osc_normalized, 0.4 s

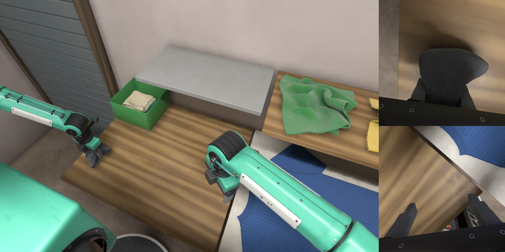R 407 -294 200, 2 1 -100, -65 -76 -2, 89. L 415 287 14, 1 -2 -100, 0 -100 2, 37. Base. Camera 119 -328 808, 60 27 -75, 41 -91 -1

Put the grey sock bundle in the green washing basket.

[0.000, 0.000, 0.000, 0.000, 0.000, 0.000, -0.62, 0.001, 0.004, 0.000, 0.011, 0.000, 0.000, 0.40, 0.000, 0.000, 0.000]
